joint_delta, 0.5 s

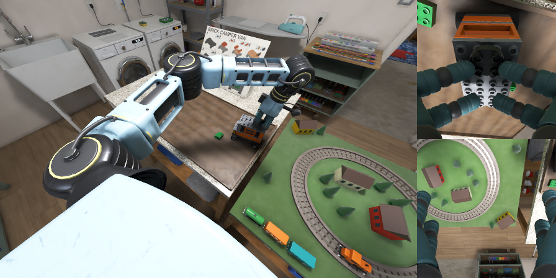R joints 132 6 -121 30 -48 115 111, 546 -166 1301, 0 0 -100, 0 100 0, 112, tips 19 -66 131, 19 66 131, -19 66 131, -19 -66 131. L joints 94 24 -93 74 -92 99 -117, 542 147 1000, -4 19 -98, -97 -23 0, 20, tips 19 18 109, 19 -18 109, -19 -14 107, -19 14 107. Torso joints 717. Base. Head 40 53. Camera 112 48 1409, 46 39 -80, 64 -76 0

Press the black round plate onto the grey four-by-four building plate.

Ri500500500m500500500 L497497496499496499502485t500498499i500504498m500500500r500501501 B500500500
